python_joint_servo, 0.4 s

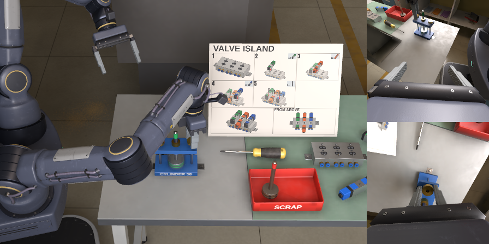R joints 20 61 68 74 -70 93 -137, 557 -128 917, 0 0 -100, 5 -100 0, 30. L joints 22 11 1 109 33 65 59, 410 210 978, 16 -74 -65, -98 -16 -6, 110. Torso joints 453. Base. Camera 245 -1216 2037, 19 71 -68, 97 -26 0
right.servo_j([0.349, 1.066, 1.180, 1.296, -1.213, 1.629, -2.393])
right.gripper.move(0.030)
left.servo_j([0.382, 0.194, 0.012, 1.907, 0.578, 1.132, 1.029])
left.gripper.move(0.110)
torso.move(0.453)
base.move(0.000, 0.000, 0.000)

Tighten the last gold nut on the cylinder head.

right.servo_j([0.348, 1.062, 1.175, 1.296, -1.209, 1.627, -2.361])
right.gripper.move(0.000)
